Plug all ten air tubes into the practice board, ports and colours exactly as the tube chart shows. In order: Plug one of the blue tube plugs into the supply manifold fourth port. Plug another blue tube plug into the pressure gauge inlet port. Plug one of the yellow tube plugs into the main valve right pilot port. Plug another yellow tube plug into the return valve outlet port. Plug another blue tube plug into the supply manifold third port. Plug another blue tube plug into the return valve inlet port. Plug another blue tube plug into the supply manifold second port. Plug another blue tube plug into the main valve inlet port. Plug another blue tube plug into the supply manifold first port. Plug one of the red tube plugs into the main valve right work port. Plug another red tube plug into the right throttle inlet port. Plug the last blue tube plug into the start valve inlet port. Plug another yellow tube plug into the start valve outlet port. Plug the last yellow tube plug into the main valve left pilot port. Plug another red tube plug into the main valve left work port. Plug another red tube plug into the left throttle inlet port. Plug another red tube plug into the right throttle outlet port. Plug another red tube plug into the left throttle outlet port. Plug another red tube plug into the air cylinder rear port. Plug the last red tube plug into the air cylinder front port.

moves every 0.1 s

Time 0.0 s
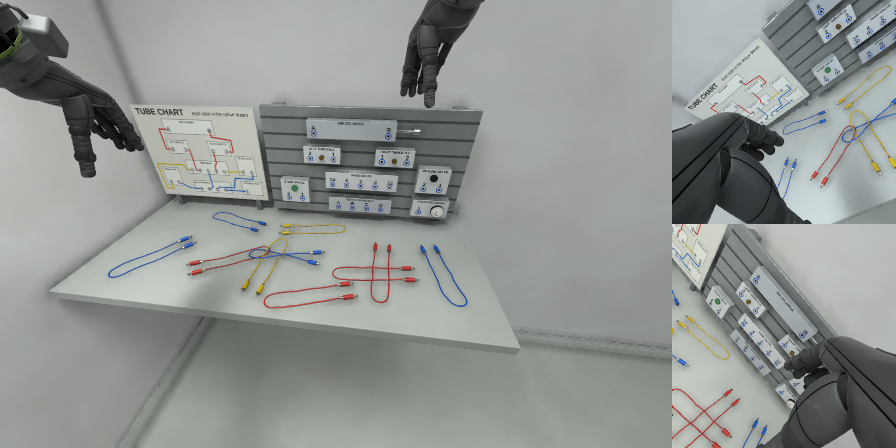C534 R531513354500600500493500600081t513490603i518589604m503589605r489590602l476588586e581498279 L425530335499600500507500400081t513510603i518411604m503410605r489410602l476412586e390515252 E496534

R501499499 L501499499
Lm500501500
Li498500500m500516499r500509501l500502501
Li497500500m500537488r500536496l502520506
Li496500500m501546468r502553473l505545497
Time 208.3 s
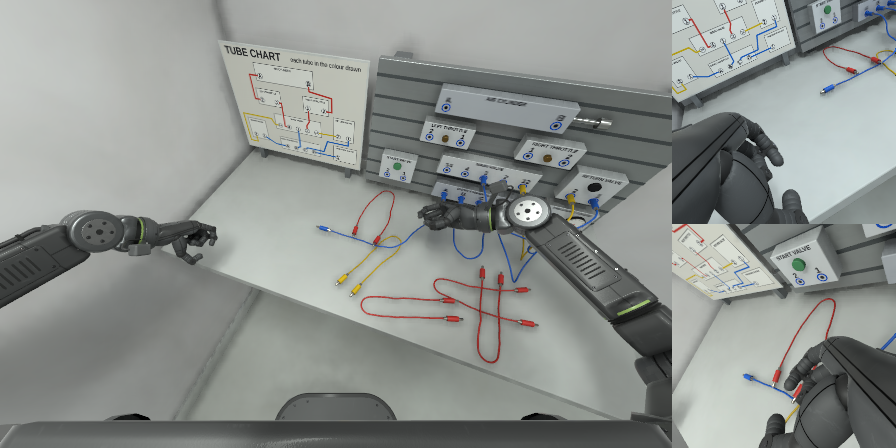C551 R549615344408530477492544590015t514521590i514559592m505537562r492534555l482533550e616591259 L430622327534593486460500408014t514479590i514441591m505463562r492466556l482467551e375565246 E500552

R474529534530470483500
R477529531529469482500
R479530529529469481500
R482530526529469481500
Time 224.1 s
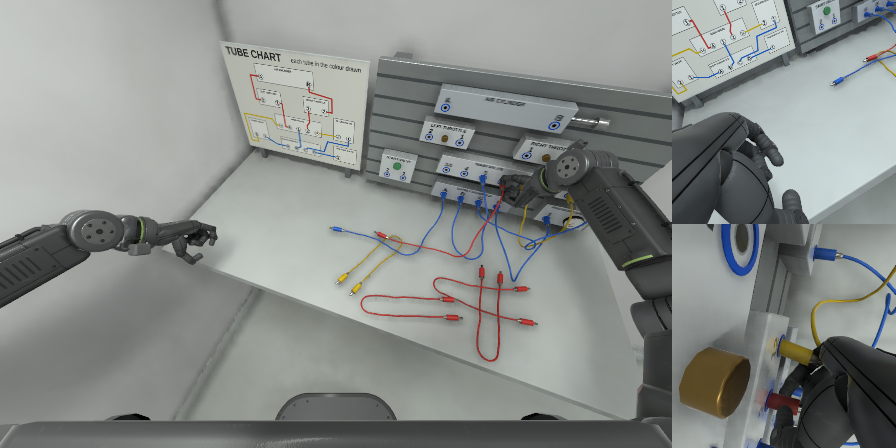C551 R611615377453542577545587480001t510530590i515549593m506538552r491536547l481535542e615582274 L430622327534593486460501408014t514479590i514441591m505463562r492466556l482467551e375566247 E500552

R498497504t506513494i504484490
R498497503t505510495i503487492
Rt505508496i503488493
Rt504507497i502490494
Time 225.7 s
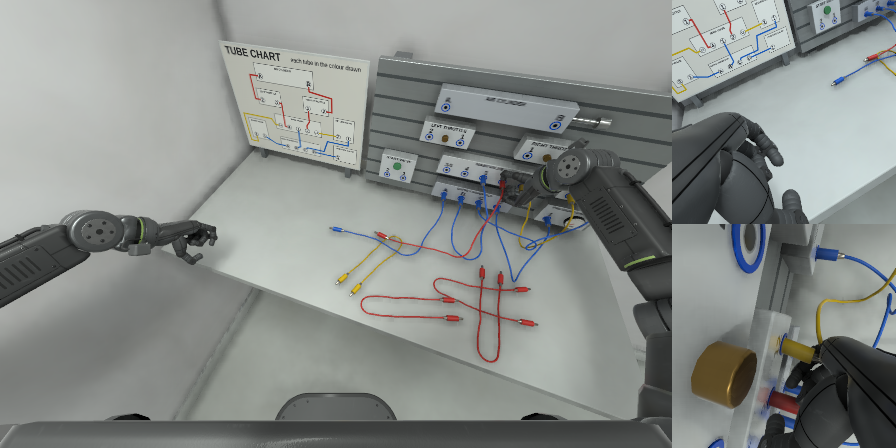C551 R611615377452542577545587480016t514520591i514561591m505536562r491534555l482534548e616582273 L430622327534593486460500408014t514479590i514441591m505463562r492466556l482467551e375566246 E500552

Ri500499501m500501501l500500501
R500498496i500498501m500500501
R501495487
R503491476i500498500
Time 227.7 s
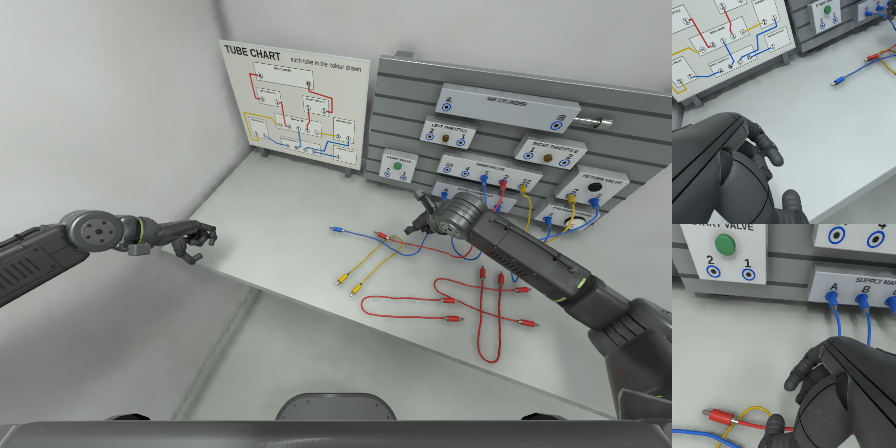C551 R549635354449586510559525577015t514520591i514558592m505537563r491534556l482534549e609592272 L430622327534593486460500408014t514479590i514441591m505463562r492466556l482467551e375565246 E500552

R475529517501482488500
hold
hold
R501501500
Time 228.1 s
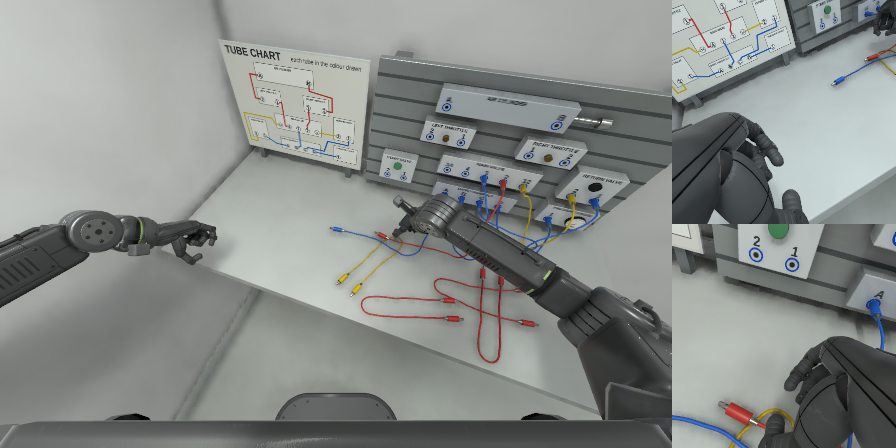C551 R544640357455589505551521583015t514520591i514558592m505537563r491534556l482534549e602595277 L430622327534593486460500408014t514479590i514441591m505463562r492466556l482467551e375565246 E500552

hold
hold
R491507501500501500500t500502500i500497500l501499501
R482515502t500501499i500498499
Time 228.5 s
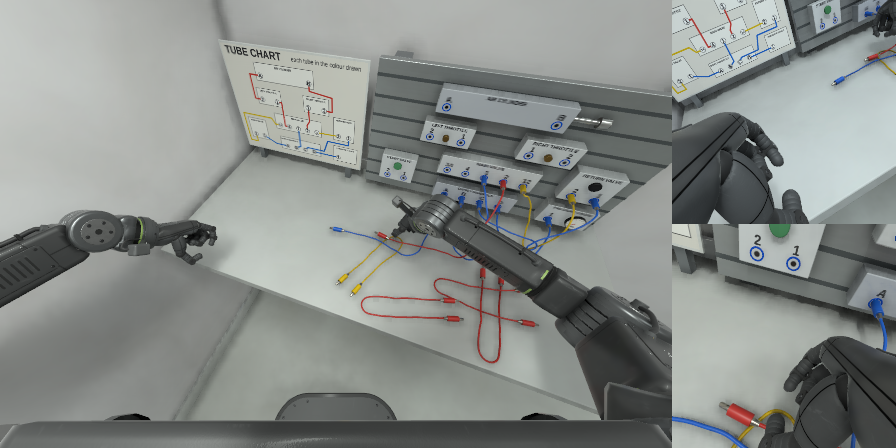C551 R543641358455589505552521583013t514521591i514557592m505537563r491534556l482533549e602595278 L430622327534593486460500408014t514479590i514441591m505463562r492466556l482467551e375565246 E500552

R478524503499502500500t500503499i501496499m500500497r500500498l500500499
R480528504t500501500i500499500m501500500r501500500l500500501
R487527502t500502500i500497500m500500499r500500499l500500499
R493522501t500501501i500500501m500500502r500500501l500500501
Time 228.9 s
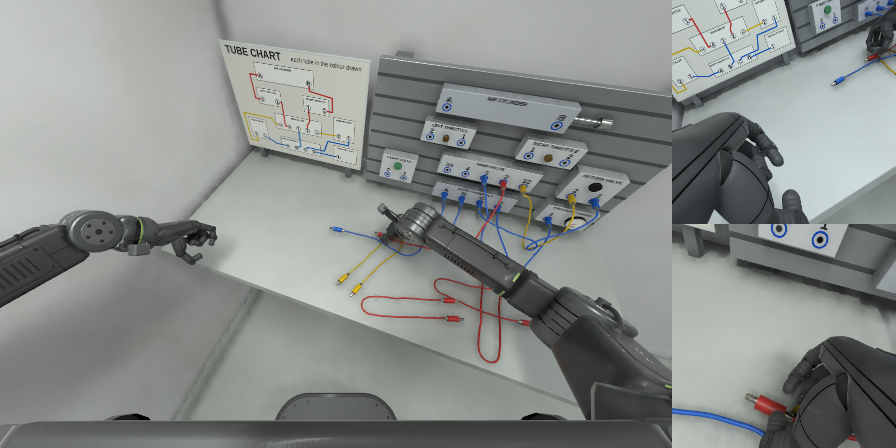C551 R537650359455589505553522582010t514523590i515554591m505537561r492534555l482533549e595600280 L430622327534593486460500408014t514479590i514441591m505463562r492466556l482467551e375565246 E500552

R498513499m500500501
Ri500501500m500500501
hold
hold
hold
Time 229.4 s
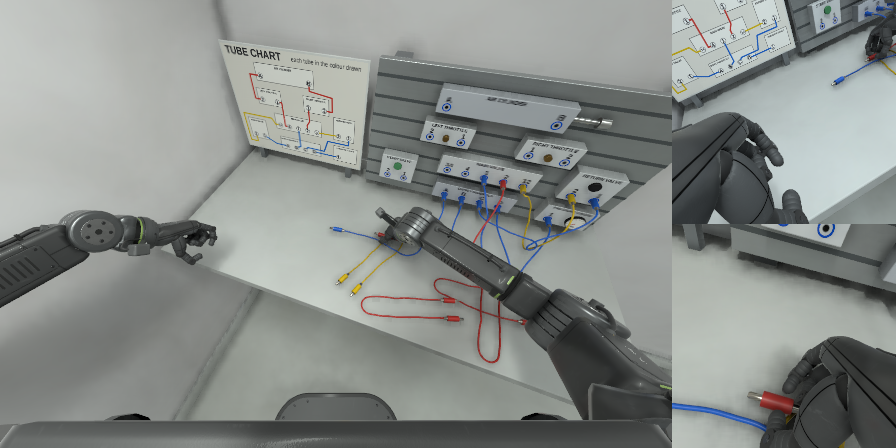C551 R537652359455589505553521582009t514524591i515555591m505536562r492534556l482533550e594601279 L430622327534593486460500408014t514479590i514441591m505463562r492466556l482467551e375565246 E500552

Rt500505500i500496501
hold
Ri500495500
Ri500495500
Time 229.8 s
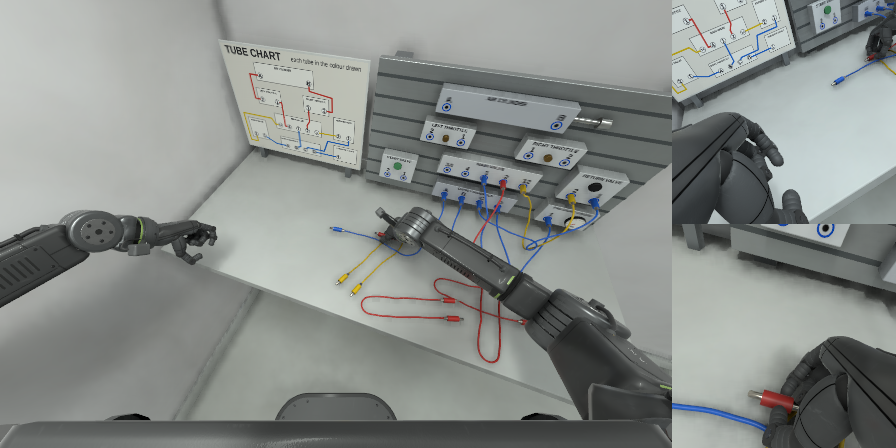C551 R537652359455589505553521582003t514528591i515551592m505536562r492534556l482533550e594601279 L430622327534593486460500408014t514479590i514441591m505463562r492466556l482467551e375565246 E500552

Rt500499499i500497499
Rt501506496i502492496m500500498r500500498l501500499
Rt502513492i503487492m500500497l501500498
Rt501511494i502490494r500500497
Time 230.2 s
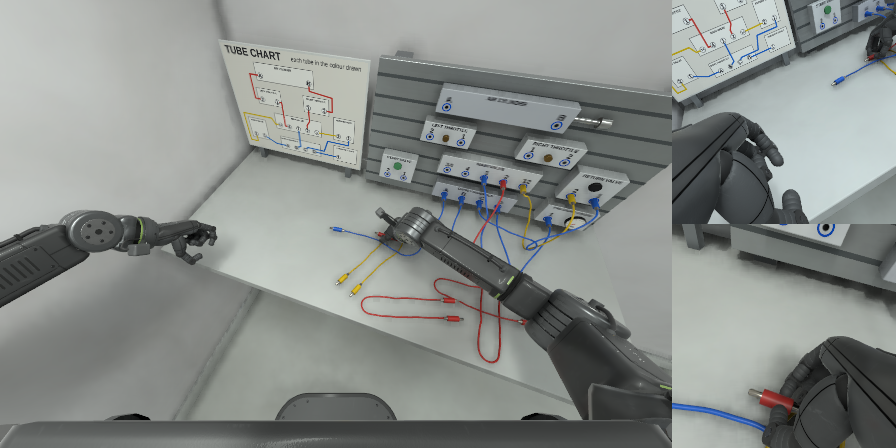C551 R537652359455589505553522582002t515528590i515548591m505536560r492534554l482533549e594601279 L430622327534593486460500408014t514479590i514441591m505463562r492466556l482467551e375565246 E500552

Rt500507497i501493497m500500497l500500498
Rr500500498l500500498
R500497500m500500497r500500498l500500498
R500493500r500500498l500500498
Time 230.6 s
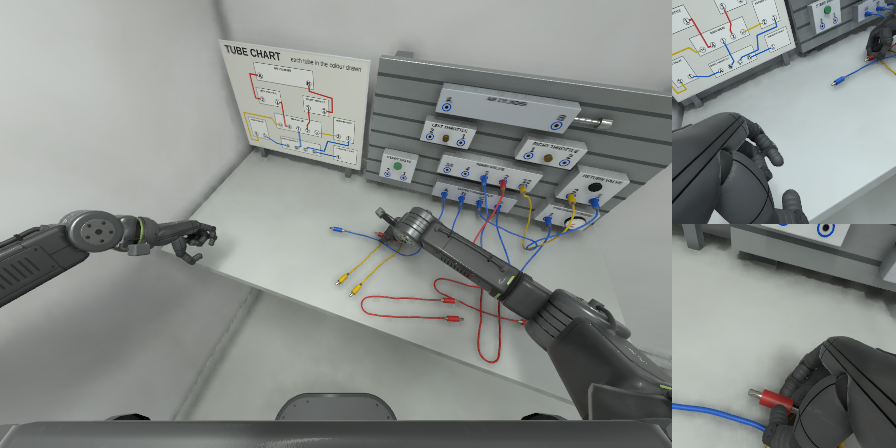C551 R537652359455589505553522582002t515528590i515548592m505537557r492534551l482533546e594601279 L430622327534593486460500408014t514479590i514441591m505463562r492466556l482467551e375565246 E500552

R500487500e503494504
R501481499m500500498r500500498l500501498e505492505
R501481499
hold
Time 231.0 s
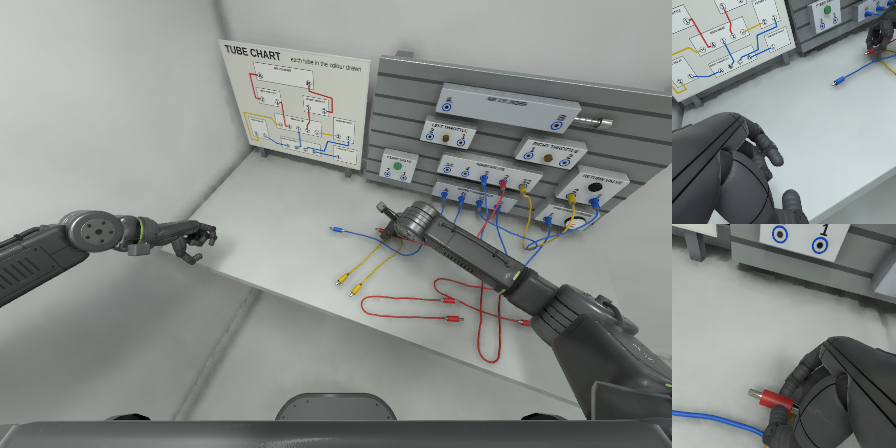C551 R537647359455589506553521582002t515528590i515548592m505537555r492534549l482534544e595599280 L430622327534593486460500408014t514479590i514441591m505463562r492466556l482467551e375565246 E500552

R500493499500500500500m500501498r500501498l500501499
hold
hold
hold
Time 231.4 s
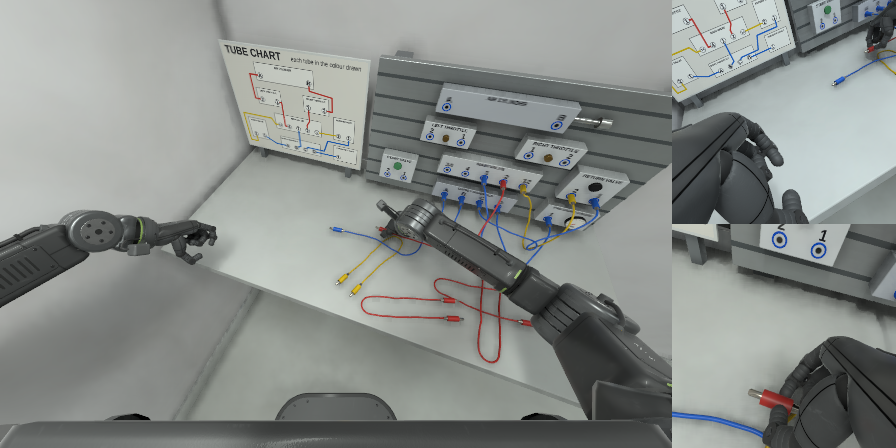C551 R537646359456589505553521582002t515528590i515548592m505538553r492534548l482535543e595599281 L430622327534593486460500408014t514479590i514441591m505463562r492466556l482467551e375565246 E500552

R503476495501507508500r500501499l500500499
R506454490501515516500
R512436485501520522500
R517433482501522525500t501508496i502492495r499501500e533482482
